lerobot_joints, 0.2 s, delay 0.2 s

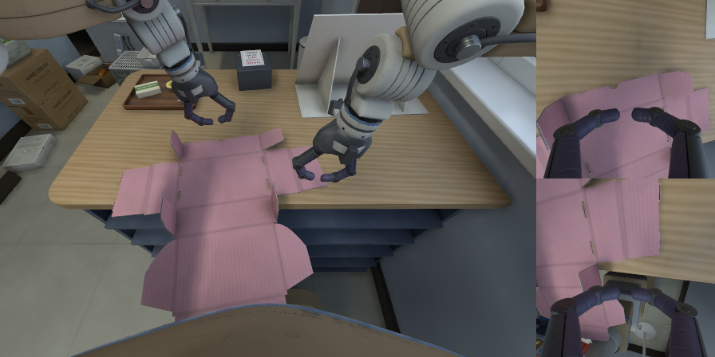R joints 114 21 -100 112 -68 17 -86, 353 -100 947, 0 21 -98, 1 -98 -21, 13, tips 0 -15 130, 0 15 130. L joints 109 11 -106 63 -71 21 -125, 528 129 948, 14 -21 -97, -2 -98 21, 14, tips 0 16 129, 0 -15 131. Torso joints 452. Base. Head 0 54. Camera 99 0 1310, 58 0 -82, 0 -100 0
{"right_j1.pos": 114.0, "right_j2.pos": 21.2, "right_j3.pos": -99.7, "right_j4.pos": 112.0, "right_j5.pos": -68.3, "right_j6.pos": 17.5, "right_j7.pos": -86.2, "right_grip.pos": 11, "right_thumb_x.pos": 0.0, "right_thumb_y.pos": -15.3, "right_thumb_z.pos": 130.2, "right_index_x.pos": 0.0, "right_index_y.pos": 14.6, "right_index_z.pos": 130.2, "left_j1.pos": 109.2, "left_j2.pos": 11.1, "left_j3.pos": -106.4, "left_j4.pos": 62.9, "left_j5.pos": -70.6, "left_j6.pos": 21.4, "left_j7.pos": -124.8, "left_grip.pos": 11, "left_thumb_x.pos": 0.0, "left_thumb_y.pos": 15.9, "left_thumb_z.pos": 129.5, "left_index_x.pos": 0.0, "left_index_y.pos": -15.1, "left_index_z.pos": 130.7, "t1.pos": 451.8, "forward.pos": 0.0, "left.pos": 0.0, "turn_left.pos": 0.0, "pan.pos": 0.0, "tilt.pos": 54.5}

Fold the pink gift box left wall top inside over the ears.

{"right_j1.pos": 113.5, "right_j2.pos": 10.4, "right_j3.pos": -99.0, "right_j4.pos": 103.3, "right_j5.pos": -67.4, "right_j6.pos": 19.4, "right_j7.pos": -89.3, "right_grip.pos": 22, "right_thumb_x.pos": 0.0, "right_thumb_y.pos": -22.3, "right_thumb_z.pos": 130.2, "right_index_x.pos": 0.0, "right_index_y.pos": 21.6, "right_index_z.pos": 130.2, "left_j1.pos": 112.0, "left_j2.pos": 27.1, "left_j3.pos": -106.5, "left_j4.pos": 82.5, "left_j5.pos": -70.0, "left_j6.pos": 16.6, "left_j7.pos": -116.4, "left_grip.pos": 22, "left_thumb_x.pos": 0.0, "left_thumb_y.pos": 22.9, "left_thumb_z.pos": 130.5, "left_index_x.pos": 0.0, "left_index_y.pos": -22.1, "left_index_z.pos": 130.7, "t1.pos": 452.1, "forward.pos": 0.0, "left.pos": -0.2, "turn_left.pos": 0.0, "pan.pos": 0.0, "tilt.pos": 54.5}
